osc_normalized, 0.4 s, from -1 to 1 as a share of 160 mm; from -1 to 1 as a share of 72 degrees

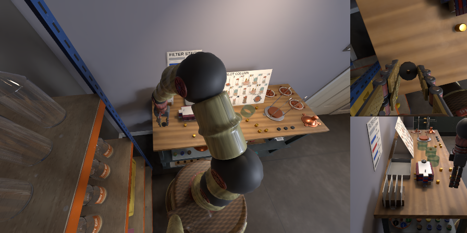R 505 86 145, 0 -1 -100, -43 -90 1, 33. Base. Camera 43 169 924, 52 -19 -83, -34 -94 0

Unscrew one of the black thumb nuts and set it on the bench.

[-0.029, 0.080, -0.463, 0.002, 0.000, -0.061, 0.61, 0.000, 0.000, 0.000]
